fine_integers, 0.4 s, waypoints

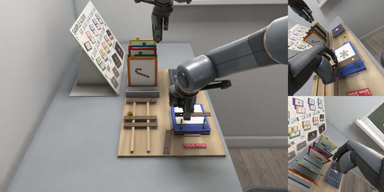R 620 -204 205, -1 11 -99, 10 -99 -11, 10, tips 17 34 124, 25 60 124, 6 60 125, -13 40 66. L 516 94 72, -1 0 -100, -30 96 0, 6, tips 16 -29 108, 25 -58 110, 6 -45 64, -14 -43 57. Base. Camera 551 816 582, 10 -84 -53, -99 -11 -1
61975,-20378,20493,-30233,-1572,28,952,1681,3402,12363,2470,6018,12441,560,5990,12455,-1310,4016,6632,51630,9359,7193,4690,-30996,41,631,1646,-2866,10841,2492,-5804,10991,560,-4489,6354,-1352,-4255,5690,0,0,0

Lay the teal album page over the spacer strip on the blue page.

67361,-23835,18737,-31950,-1785,-147,960,1660,3352,12297,2451,6075,12482,560,5986,12458,-1318,4057,6652,51642,9358,7189,4689,-30990,49,0,1861,-4070,10313,2397,-4642,10324,560,-4490,6344,-1331,-4183,5741,-2,0,4
